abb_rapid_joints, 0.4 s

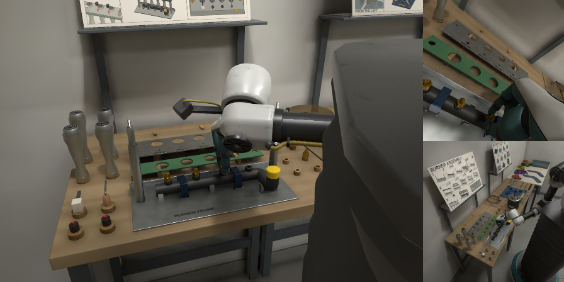R joints -16 9 105 -26 -73 70, 318 -362 55, 1 0 -100, 47 -88 0, 2, tips 14 34 124, 16 58 125, 7 44 64, -10 41 57, -22 41 51. Torso joints 462. Base. Camera 162 185 393, 28 -85 -44, -95 -30 -2
MoveAbsJ [-15.9,8.7,104.9,-26.1,-73.4,69.6], vmax, fine, tool0;
g_MoveTo 2.0;
Set_thumb [14.1,34.1,124.0];
Set_index [16.1,58.3,125.2];
Set_middle [6.7,43.9,63.6];
Set_ring [-9.6,41.3,57.0];
Set_little [-21.6,40.7,51.3];
Set_torso [462.4];
Set_base [0.0,0.0,0.0];

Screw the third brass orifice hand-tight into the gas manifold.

MoveAbsJ [-11.4,5.9,101.2,-30.6,-82.3,80.3], vmax, fine, tool0;
g_MoveTo 0.0;
Set_thumb [14.7,37.4,122.9];
Set_index [16.8,54.7,124.2];
Set_middle [6.7,44.9,63.1];
Set_ring [-9.5,42.2,56.5];
Set_little [-21.6,41.6,50.4];
